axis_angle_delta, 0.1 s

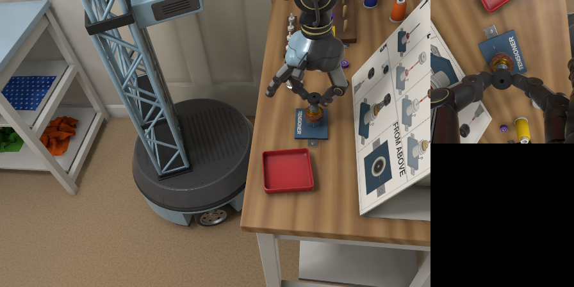R 340 -565 104, 0 0 -100, -68 73 0, 26, tips 0 -27 175, 30 99 175, 0 23 178, -30 95 176. Camera 74 -1185 767, 1 65 -76, 96 -22 -17

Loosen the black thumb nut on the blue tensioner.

position: 0.1 0.0 0.0; rotation: 0.02 0.00 -1.00 0.5; gripper: 1.2; thumb: 0.0 0.1 0.0; index: 0.0 0.0 0.0; middle: 0.0 -0.2 0.0; ring: 0.0 0.0 0.0
